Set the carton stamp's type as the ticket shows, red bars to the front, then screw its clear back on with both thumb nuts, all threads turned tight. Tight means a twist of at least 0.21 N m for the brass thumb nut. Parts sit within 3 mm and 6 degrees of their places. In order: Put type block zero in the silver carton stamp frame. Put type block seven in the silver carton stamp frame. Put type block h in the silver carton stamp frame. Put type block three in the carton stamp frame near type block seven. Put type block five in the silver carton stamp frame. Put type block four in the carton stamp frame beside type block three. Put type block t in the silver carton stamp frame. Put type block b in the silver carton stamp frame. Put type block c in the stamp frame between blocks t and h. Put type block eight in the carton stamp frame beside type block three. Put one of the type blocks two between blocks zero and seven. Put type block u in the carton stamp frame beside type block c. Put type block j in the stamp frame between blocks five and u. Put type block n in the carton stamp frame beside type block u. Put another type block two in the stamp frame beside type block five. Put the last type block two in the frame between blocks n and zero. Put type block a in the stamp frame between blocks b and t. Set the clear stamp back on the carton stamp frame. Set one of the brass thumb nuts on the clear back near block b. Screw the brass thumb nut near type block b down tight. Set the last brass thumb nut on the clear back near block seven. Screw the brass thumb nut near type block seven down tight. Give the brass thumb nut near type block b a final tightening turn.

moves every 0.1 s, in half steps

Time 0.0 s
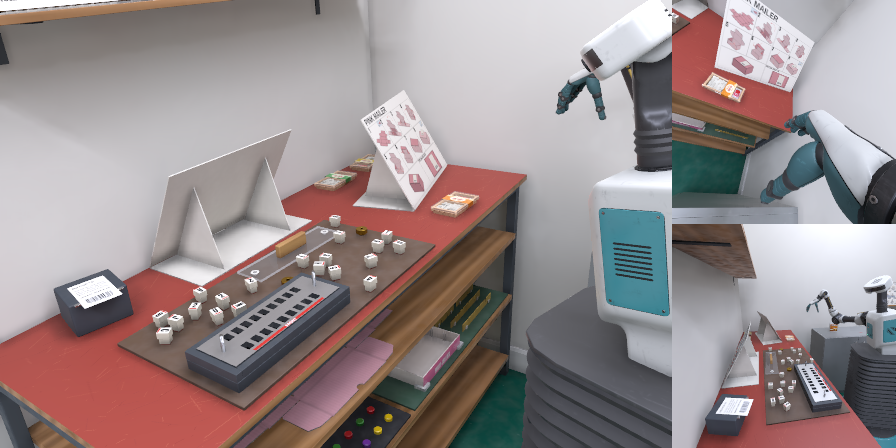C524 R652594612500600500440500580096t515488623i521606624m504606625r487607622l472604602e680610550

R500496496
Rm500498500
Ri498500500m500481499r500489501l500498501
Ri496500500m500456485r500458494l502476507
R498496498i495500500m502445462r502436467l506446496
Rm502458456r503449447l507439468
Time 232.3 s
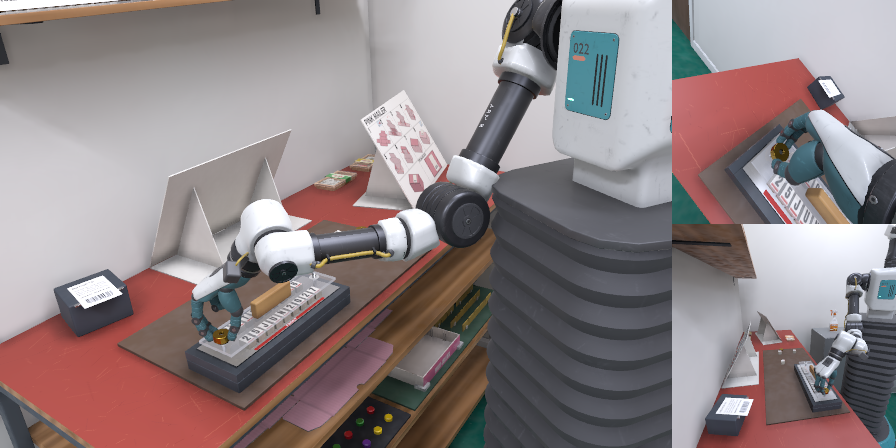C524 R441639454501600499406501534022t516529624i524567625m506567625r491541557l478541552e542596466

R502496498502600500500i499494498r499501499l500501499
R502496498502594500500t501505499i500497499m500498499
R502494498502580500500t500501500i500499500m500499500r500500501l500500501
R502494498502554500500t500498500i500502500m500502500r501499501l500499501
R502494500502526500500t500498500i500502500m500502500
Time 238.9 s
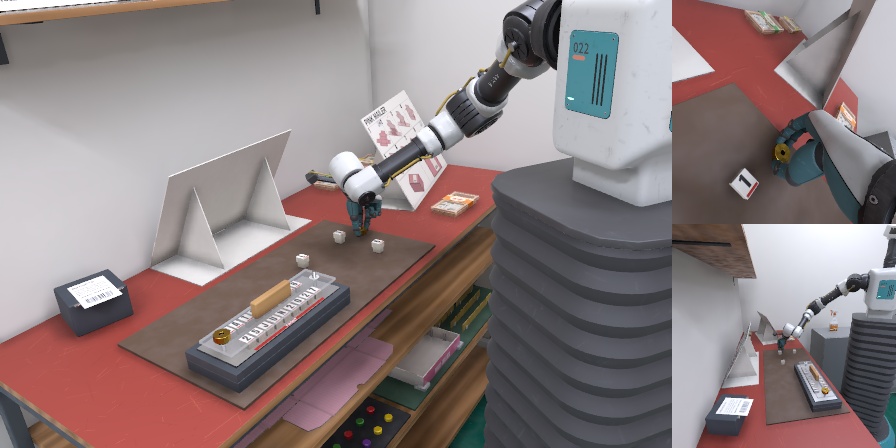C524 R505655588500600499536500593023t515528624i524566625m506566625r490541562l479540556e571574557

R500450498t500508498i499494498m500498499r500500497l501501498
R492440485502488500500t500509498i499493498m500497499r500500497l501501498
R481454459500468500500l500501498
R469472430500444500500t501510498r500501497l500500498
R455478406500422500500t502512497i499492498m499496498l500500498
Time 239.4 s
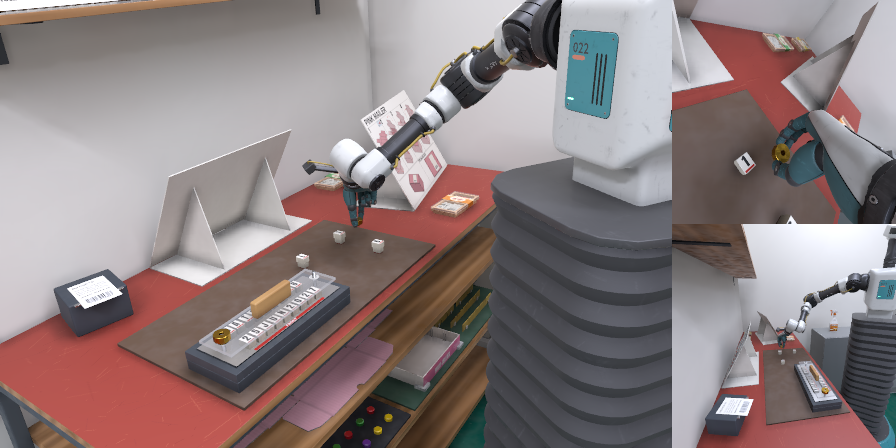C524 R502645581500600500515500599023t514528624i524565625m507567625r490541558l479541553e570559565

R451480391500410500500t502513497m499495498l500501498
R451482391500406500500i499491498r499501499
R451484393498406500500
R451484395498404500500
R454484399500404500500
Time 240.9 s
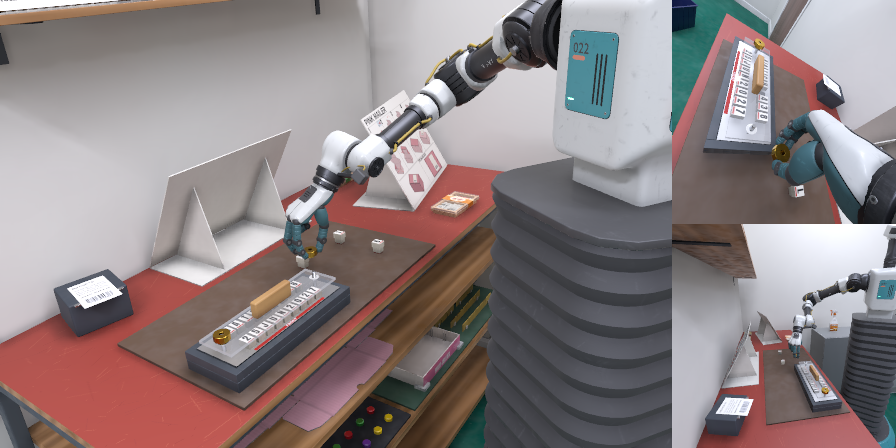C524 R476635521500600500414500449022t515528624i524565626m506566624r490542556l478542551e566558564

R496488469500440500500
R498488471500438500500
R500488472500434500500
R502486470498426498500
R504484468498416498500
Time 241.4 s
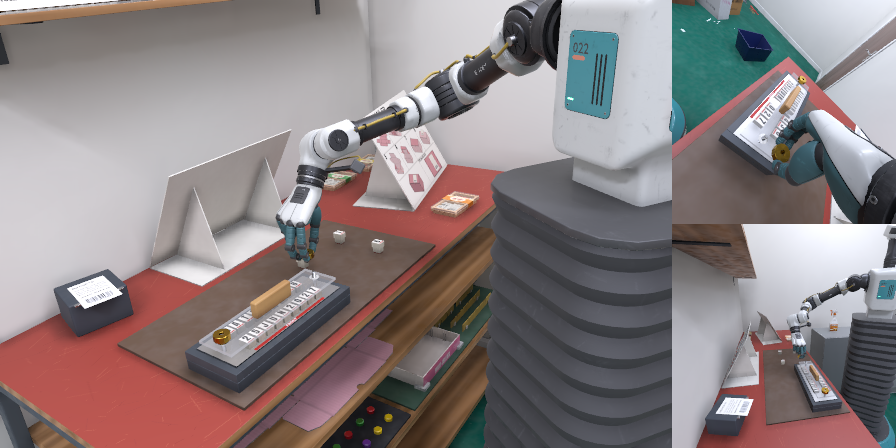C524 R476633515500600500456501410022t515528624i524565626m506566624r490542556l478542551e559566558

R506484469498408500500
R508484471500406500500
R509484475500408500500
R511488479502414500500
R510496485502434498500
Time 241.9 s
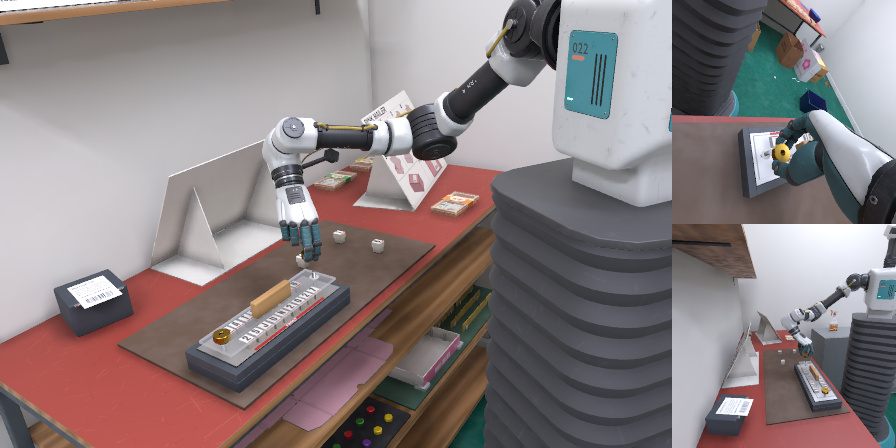C524 R477629508499600499534499406022t515528624i524565626m506566624r490542556l478542551e544581539

R509504491502454498500
R506516497502478498500
R504524500
R502518500
R502506500502500500500
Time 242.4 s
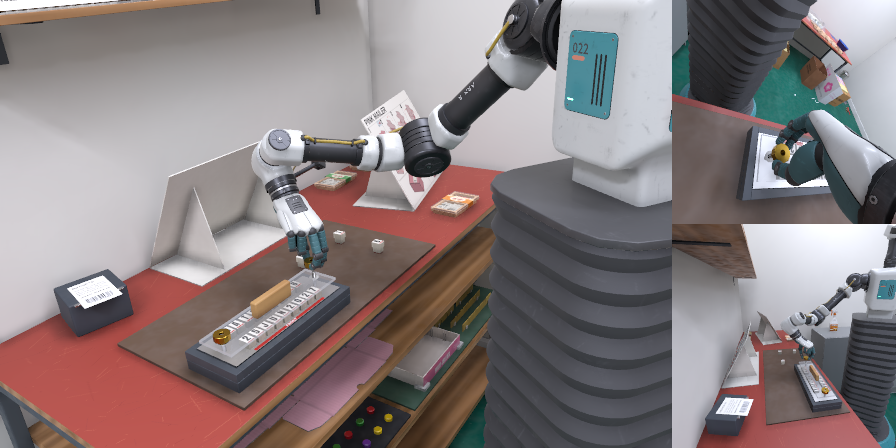C524 R478634507501600499553499415022t515528624i524565626m506566624r490542556l478542551e540585530

hold
hold
hold
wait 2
R502498498
hold
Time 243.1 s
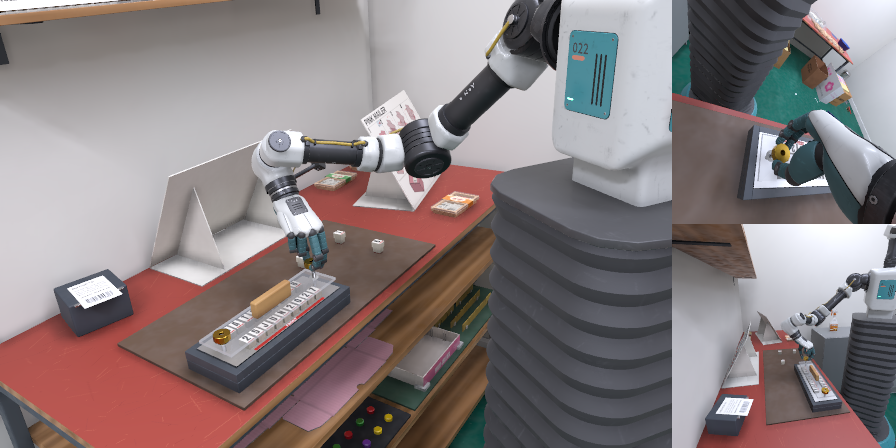C524 R478634507500600500553500415022t515528624i524565626m506566624r490542556l478542551e540586529

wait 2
R504498499
R504500499t503512497m501497499r500501499
R504504499
R504506499
R504508499
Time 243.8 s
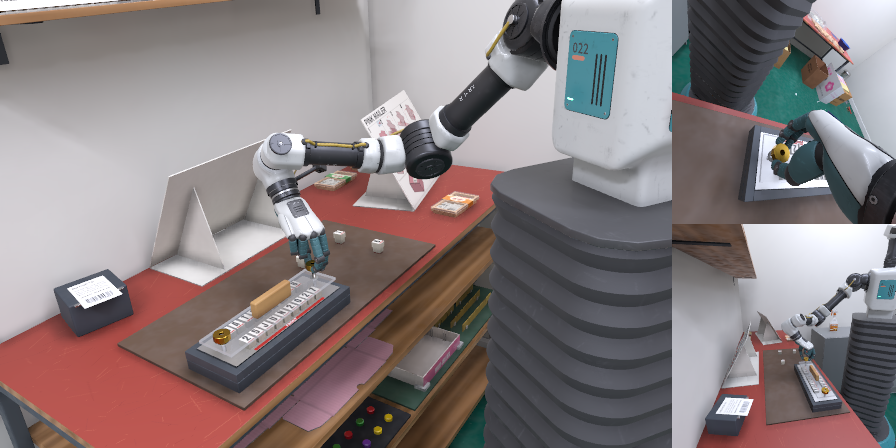C524 R478636507500600500553500415022t516528624i524565626m507566624r490543556l478542551e541586529

R502506500
R502506500
R502506498
R502508498
R502508498
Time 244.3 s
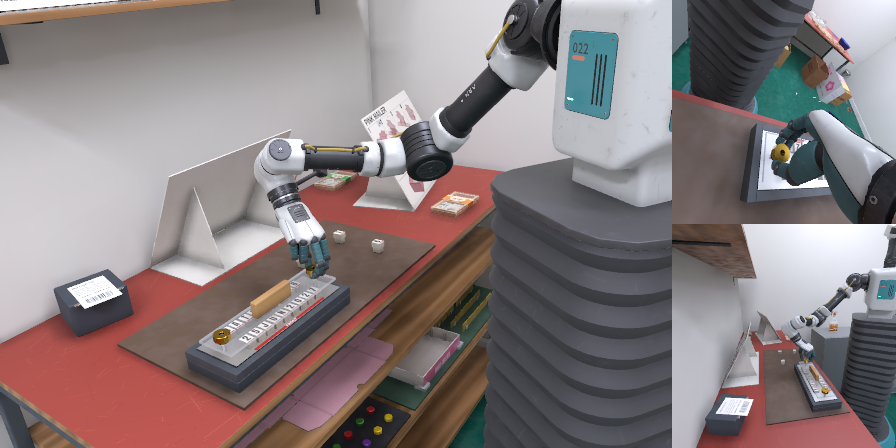C524 R478638507500600500553500415022t515528624i524565626m507566624r490543556l478542551e541587528

R502496498
hold
hold
hold
hold
hold
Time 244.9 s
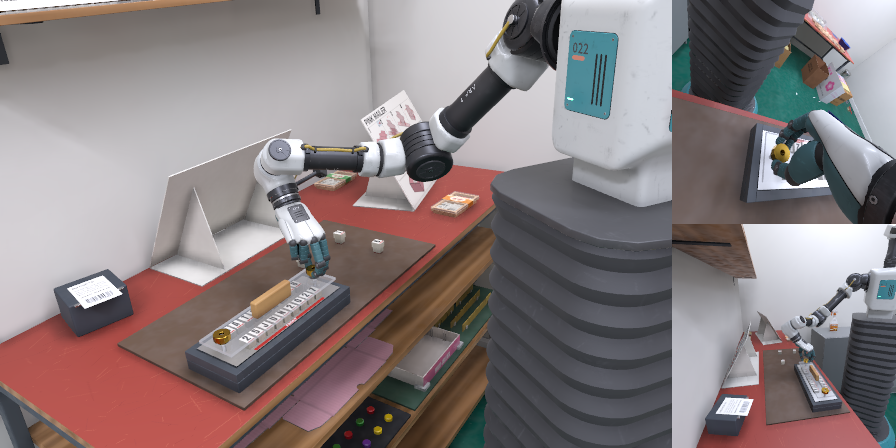C524 R478638507500600500553500415022t516528624i524565626m507566624r490543556l478542551e541587528

R502498500500530502500
R502498500500562502500
R504498502500590502500
R504498502500604502500
R502498500500602500500
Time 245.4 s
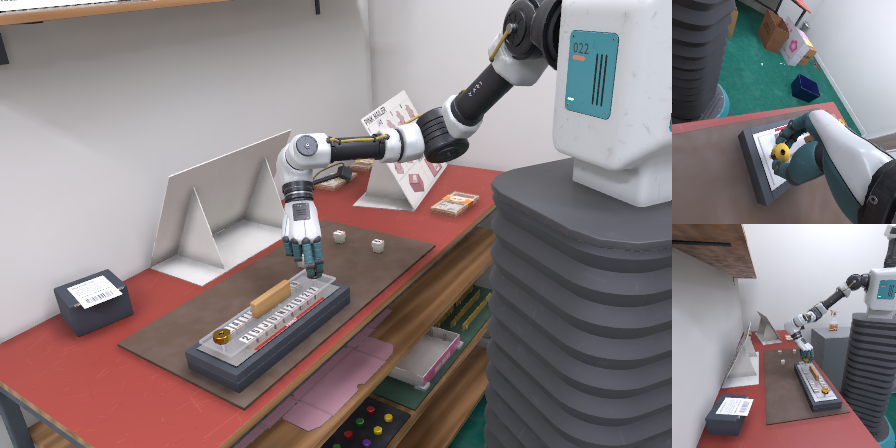C524 R479638507500600501499501400022t515529624i524565626m507567624r490543556l478542551e553581544

R502498500500592500500
R502498500500586502500
R502498498500582502500
R502498498500580502500
R500498498500580500500
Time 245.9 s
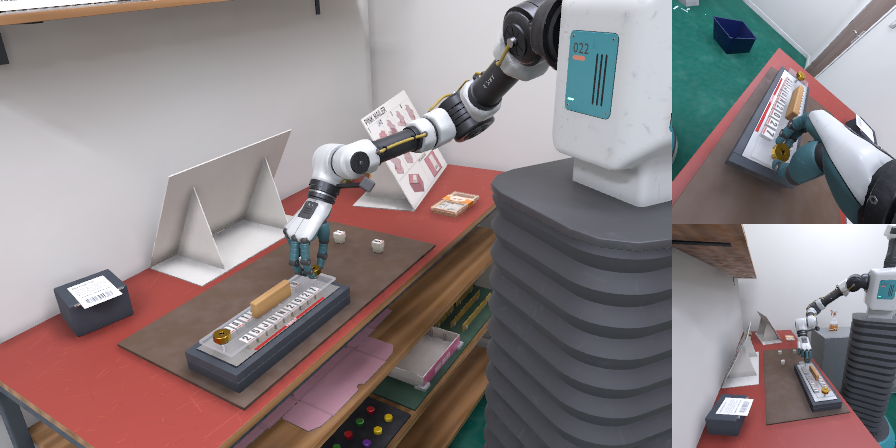C524 R479638507500600500430500428022t515529624i524566626m507567625r490543556l478542551e568576554

R500498498502584500500t503510498i498490497m499495499
R500498498502588500500
R502498498502598502500
R500498500502606500500t502509497i498491497m500497499
R500498500502616500500t501508498i499492498m500498500
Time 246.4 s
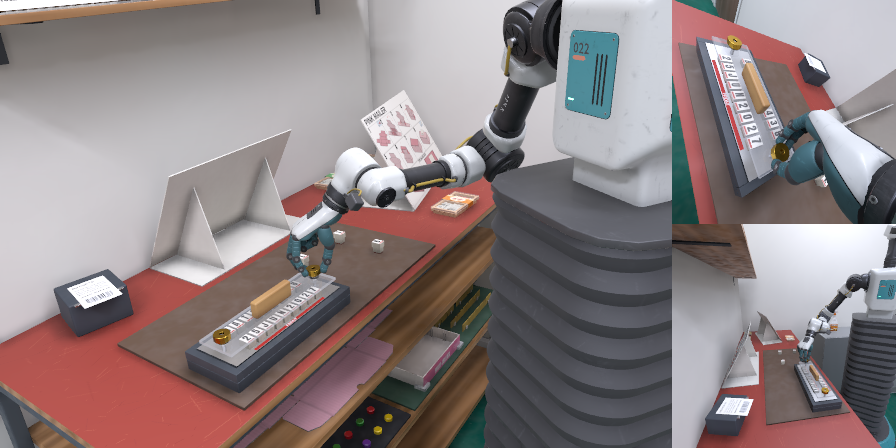C524 R479638507500600499400500503022t516529624i524566626m506566625r490543556l478542551e579596534

R500498498502618500500t500507498m500499500
R502498498502618498500t500509498i498491498m500499500
R500498500502618498500i498491497m500498499
R500498500502604498500t501505499i499495499m500499500
R502498498504582499500t501500500i501500500m500500501
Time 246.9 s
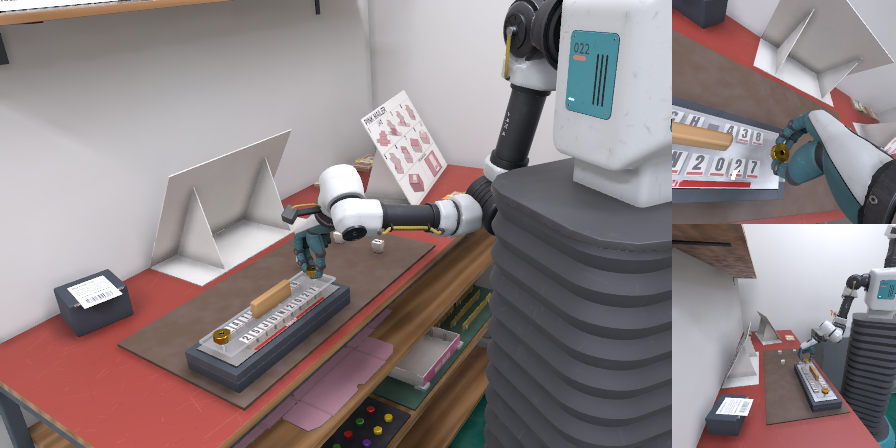C524 R478638506500600499451501587022t515528624i524565625m506566625r490543556l478542551e568608500

R502498500502536498500t501498500i500503500m500503500
R502498500502480500500t501497500i500504500m500504500
R502496500500430500500
R504496500500400500500m500501500
R502496500500386500500t499500500i500502500r500499504l500499503
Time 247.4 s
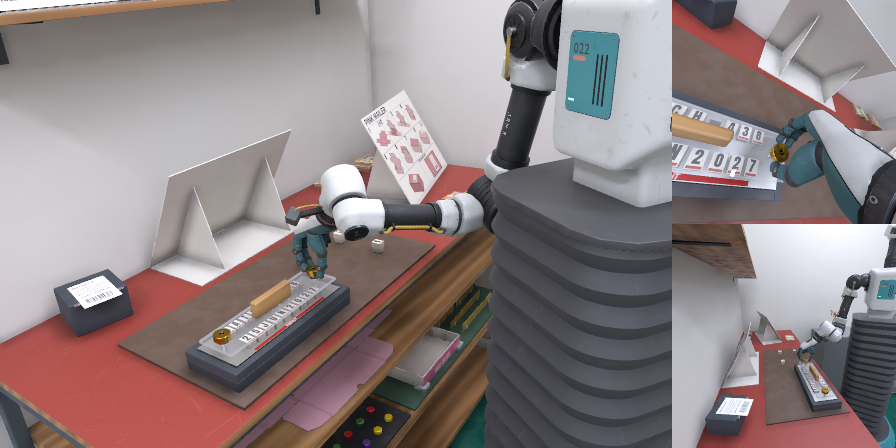C524 R479638507501600500432501573030t516524624i525569626m506570625r490543556l478542551e572608505

R500496498500380502500t499500500i499501500r500499503
R500494496498382502500r500498507l501498506
R500494496498384500500r500499504l500499504
R500496496498390500500i500499500l500500503
R500496496498400500500r500500502l500500502
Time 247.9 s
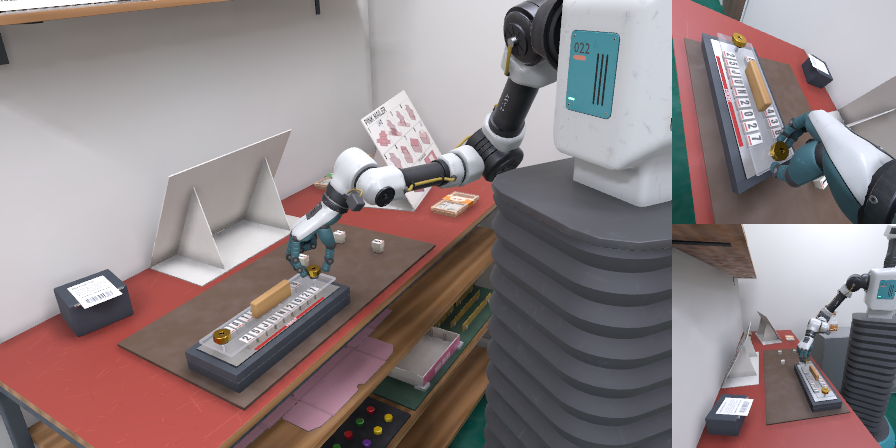C524 R479638507501600502402501479030t515524624i524570626m506569625r490541562l478540557e577591542

R500496496496410500500r500500502
R499494496496414501500r500500502
R499494496498418502500r500500502l501500501
R500494498498420500500i500499499
R500496498498418500500l500499501
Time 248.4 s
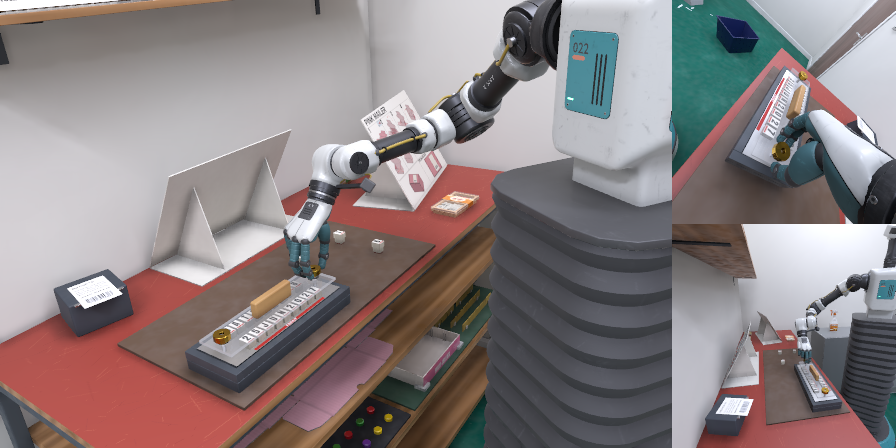C524 R479639507500600501443501418030t515524624i524569626m506569625r490541565l479540559e565576554

R499494496498414500500m501500500
R499494496498410500500
R500494496500402500500
R500496498500398498500t500504500i500496500l501500500
R500496496500410498500m499500500
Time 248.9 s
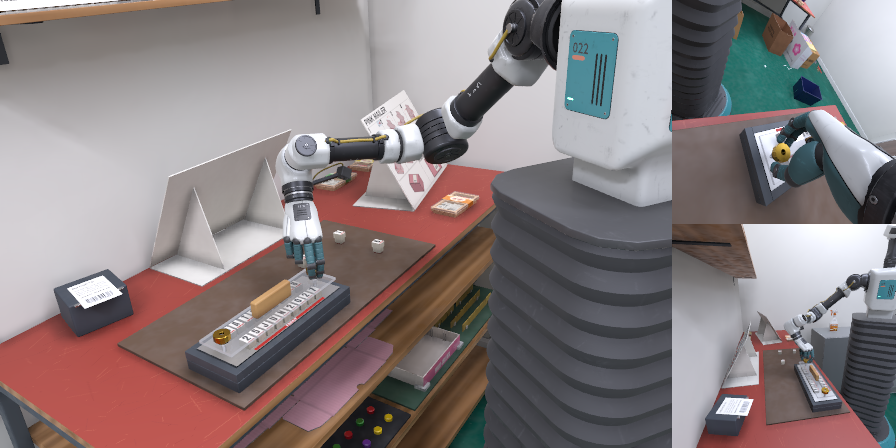C524 R479638507499600500522500402029t515525624i524569625m507570625r490541566l478539559e549584539

R500496496500432498500
R502496498502486500500t500503499i499500500m499498499
R502496500502540500500t500508498i499498500m500495499r500500498l500500498
R504498502502582500500t501514496i499496499m500493498r500500497
R504498500500602500500i499495498l501500497
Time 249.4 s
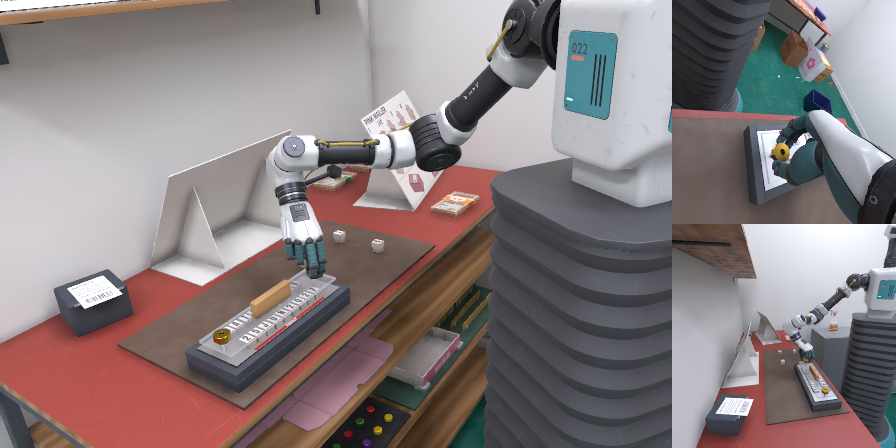C524 R478638507500600501521501402023t514529624i523567625m506567624r490541564l479539558e549584538

R504496499500604500500t503513496i499493498m500494498r500500497
R504496499500596500500t503512497r500500497l501501497
R502496498500588502500
R502496496500582502500r500500497l500500498
R502496496500578502500i499492498l500500498
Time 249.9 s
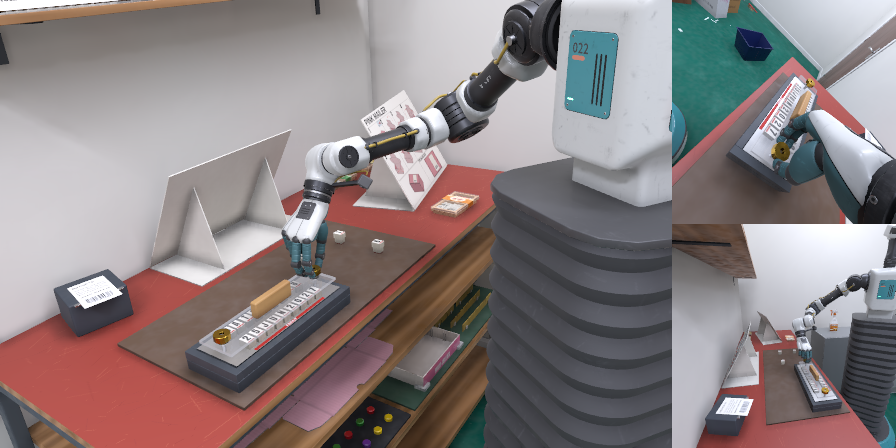C524 R479638507501600501442501418022t514530624i523567625m506567624r490540560l479540554e565575554

R502496496500580502500
R502496496500584502500r500501498l500501498
R500496496500588502500
R500496496502596502500
R500496498502608500500r500501499l500501499
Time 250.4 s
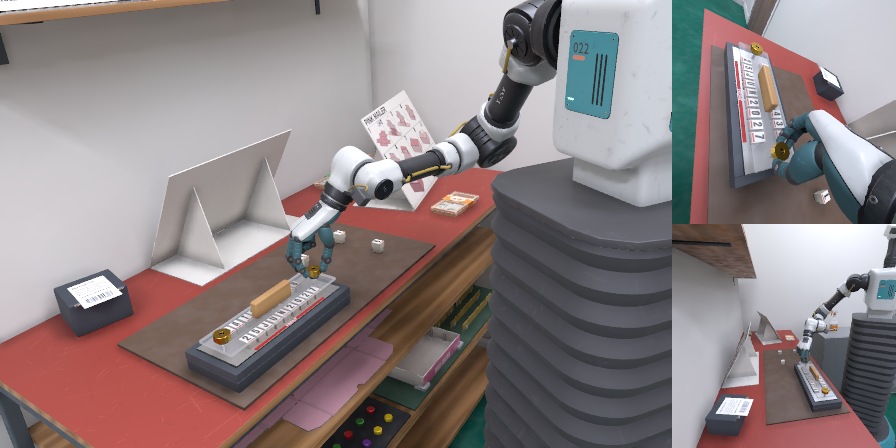C524 R479638507501600500402500481022t515530624i524567625m506566624r490541557l479540552e577590542

R500496498502616500500
R498496498502620500500
R498496498504618500500r499501499
R498496498504620500500
R500496498502610500500t501507498i499496499m500498499r500501500
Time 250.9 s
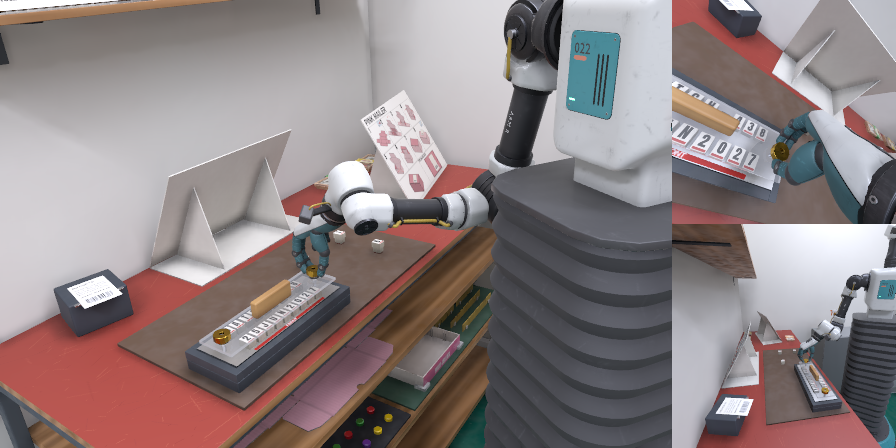C524 R479638506501600499434501575021t516529624i524566625m506565624r490542556l478541551e572608504

R500496500502586500500t500501500i500499500m500500501r501500500
Rt500498500i500502500m500502500
R500496500502486500500i500503500m500503500r500499500
R502496500502436500500
R502496500500402500500i500501500m500501500
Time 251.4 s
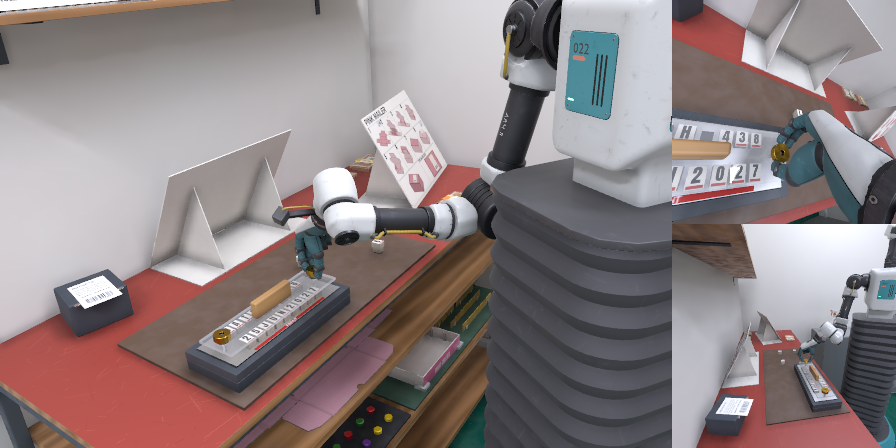C524 R479639507501600500448501585027t515526624i524569625m506568624r491542556l478541551e569608500

R502496500500388500500i500499500
R502496500500382502500m500499500
R502496498500382502500
R500496496498382502500
R500496496498390500500t500499500r500500501l500500501
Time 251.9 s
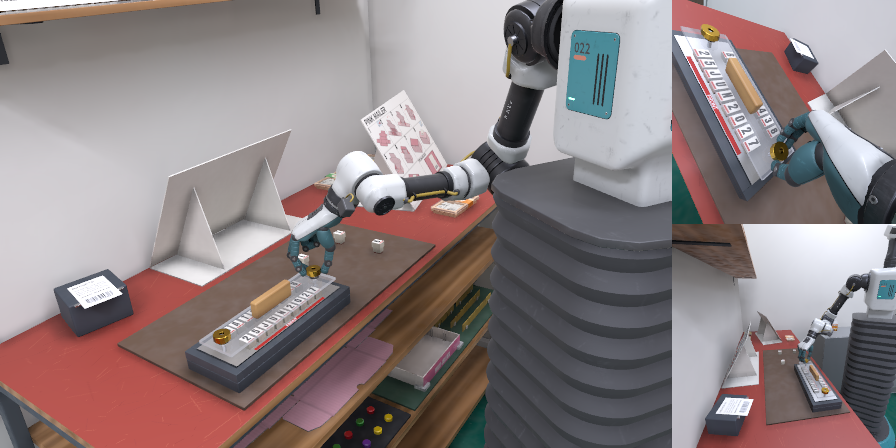C524 R479639507500600501400500500026t516527624i524569625m506567624r490542556l478541551e578596534

R500494496498400500500
R500494496498410500500
R500496496498414500500
R500496496498418500500
R500496498498420500500i500498500
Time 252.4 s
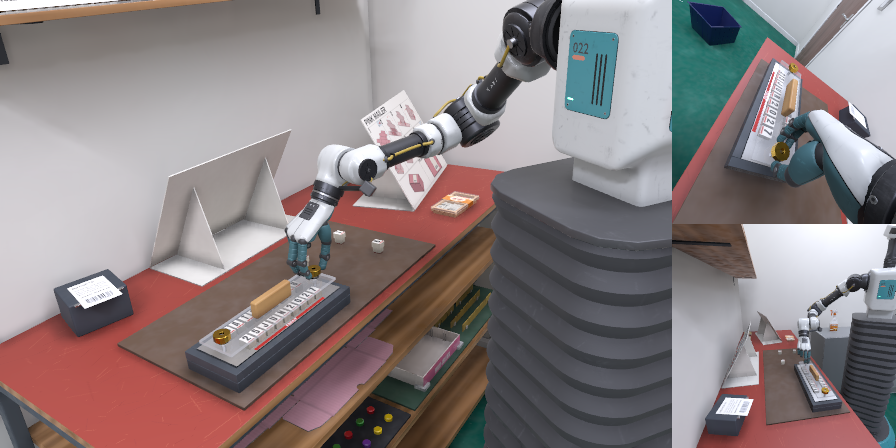C524 R479639507500600502431501428028t516526624i524569625m506568624r490542557l478541552e568577553

R500496498498420500500
R500496498498416500500
R502496496498412500500i500497499
R502496498498402498500
R500496498500396498500t499502501i500499500m500501501r500499507l501498506
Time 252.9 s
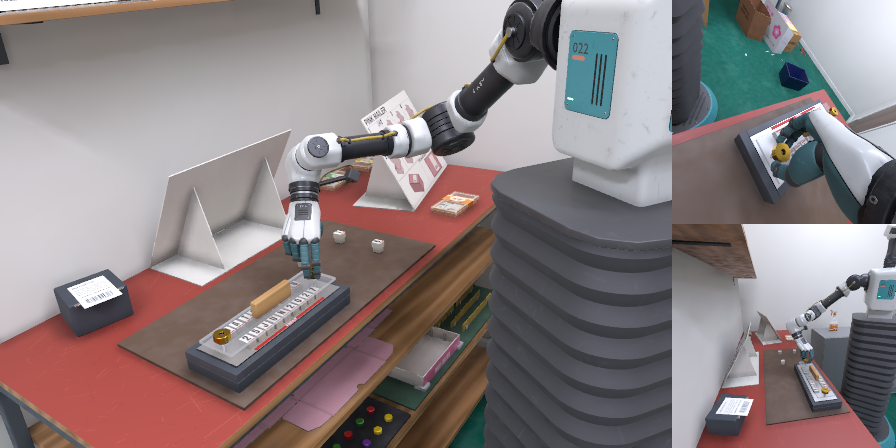C524 R479639507499600500502500400027t516526624i524567625m506568625r490542557l478541552e553582544

R500496498500406500500t500502500i500499500m500499500r500499508l501498507
R500496496500426500500t500507498i499498499m500497499r500499505l501499505
R502496498502458498500t501513496i499494499m500493498r499501498l500501499
R502496500502482498500t501514496i499494499r500500497l500500497
R502496500502496500500t500513497r500500497l500500498
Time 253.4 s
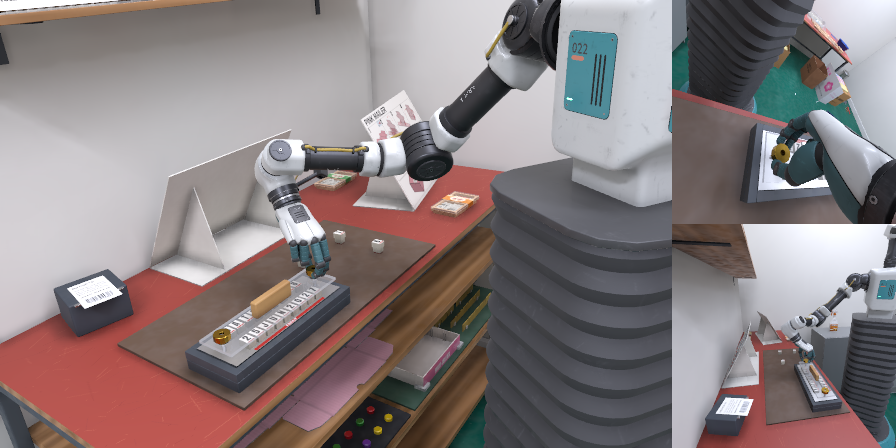C524 R478638507500600499553499415023t516528624i523566625m506566625r490541562l479540556e541587528

Ri499494499r500500497l501501498
Rl501501498
R502496498502512500500r500500497l500501498
R502496498502540500500r500501497l500500498
R502496500502570500500
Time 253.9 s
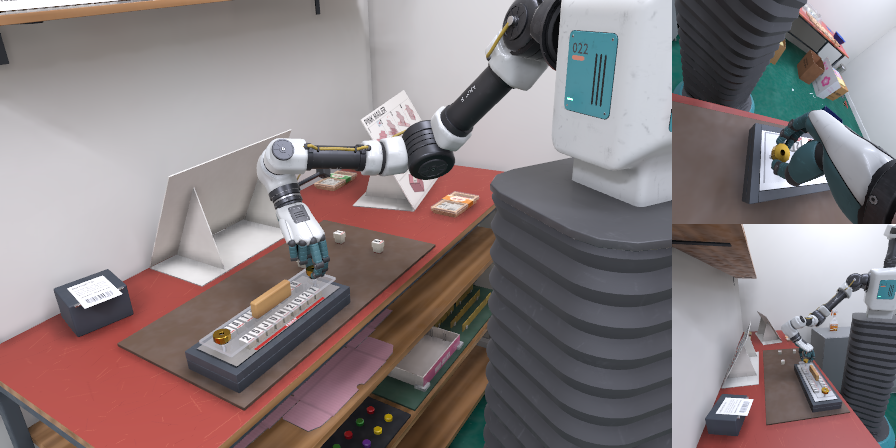C524 R478638507500600500543500410022t515529624i523566625m506566625r490541558l479541553e543586531

R502496500502594502500m500495498l500501498
R502498500500604502500
R502496500500600502500r499501499
R500496500500590502500
R500498498500584502500
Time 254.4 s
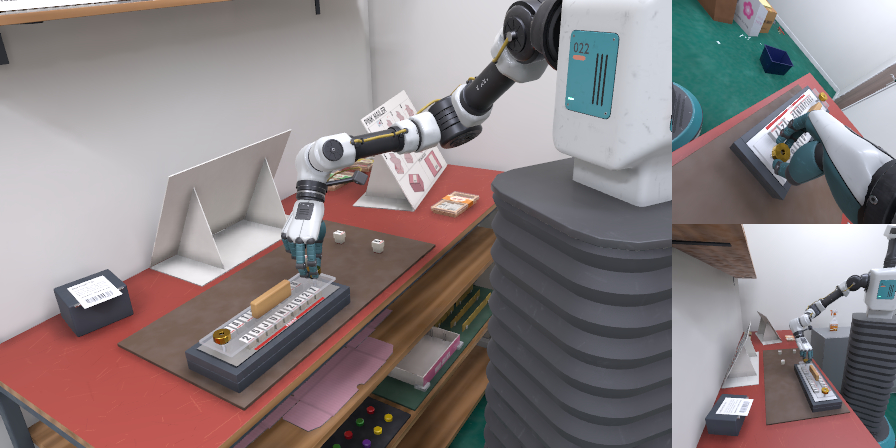C524 R479638507501600501462501408022t514529624i524566625m506567625r490542556l478542551e561577551

R500498498500580502500
R500498498500578500500
R500498498502580500500
R500498500502586500500
R500498500502590500500
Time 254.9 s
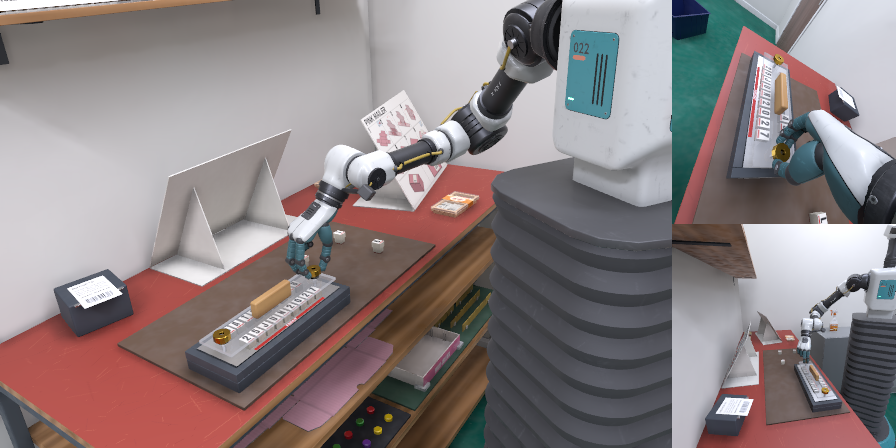C524 R479638507501600500410501456022t515530624i524566625m506567625r490542556l478542551e574584549

R500498500502600500500
R500498500502612500500
R500498500502618500500
R500498500502616500500
R500496500502618498500
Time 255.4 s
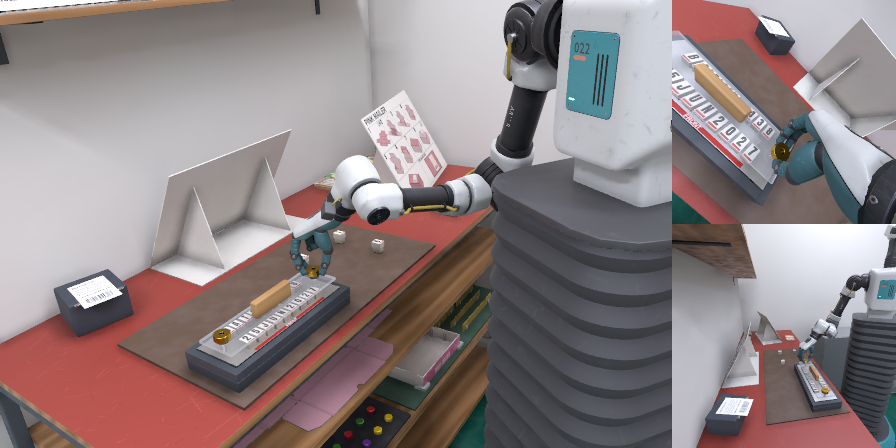C524 R479639506500600498413501549022t515529624i524567625m506566624r490542556l478542551e577605515

R500496500504616499500t501509497m500496499
R500496500504600499500t500504499i500497499m500499500
R500496500502574498500t500499500i500501500m500501500
R502496500502518500500t500498500i500504500m500503500
R502496500502462500500m500503500
